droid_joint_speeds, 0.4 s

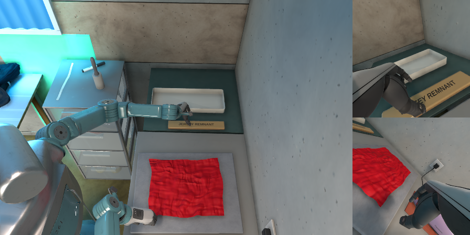R joints 112 9 -108 119 -122 82 -68, 428 22 118, 0 0 -100, 100 7 0, 27, tips 15 17 125, 15 76 126, 6 43 75. L joints 47 55 -30 78 20 -81 108, 580 584 63, 42 2 -91, 4 -100 0, 44, tips 16 -6 125, 15 -87 126, 6 -43 74. Torso joints 267. Camera 567 -306 1194, -4 62 -79, 100 6 0

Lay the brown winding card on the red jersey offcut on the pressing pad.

[0.00, 0.00, 0.00, 0.00, 0.00, 0.00, 0.00, 0.72, 0.000, 0.000, 0.000, 0.000, 0.000, 0.000, 0.000, 0.000, 0.000, 0.22, -0.25, -0.09, -0.39, -0.14, 0.12, -0.08, 0.62, 0.000, -0.010, 0.000, 0.000, 0.009, 0.000, 0.000, 0.000, -0.003, 0.000]
